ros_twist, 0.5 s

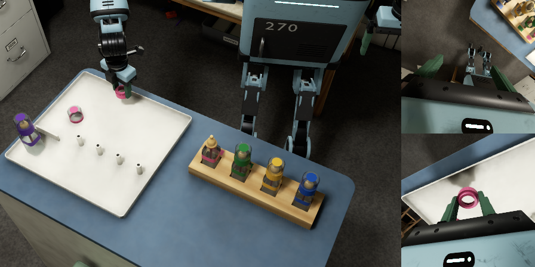R 197 -542 859, 0 -2 -100, 50 87 -1, 45. L 272 207 1198, 0 0 -100, 0 -100 0, 110. Base. Camera 1187 -163 2019, -59 -7 -81, -12 99 0

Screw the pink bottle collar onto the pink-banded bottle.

right_twist: {linear: {x: 0.106, y: 0.159, z: 0.124}, angular: {x: 0.00, y: 0.00, z: 0.70}}
right_gripper: {position: 0.037}
left_twist: {linear: {x: 0.000, y: 0.000, z: 0.000}, angular: {x: 0.00, y: 0.00, z: 0.00}}
left_gripper: {position: 0.110}
cmd_vel: {linear: {x: 0.000, y: 0.000}, angular: {z: 0.000}}
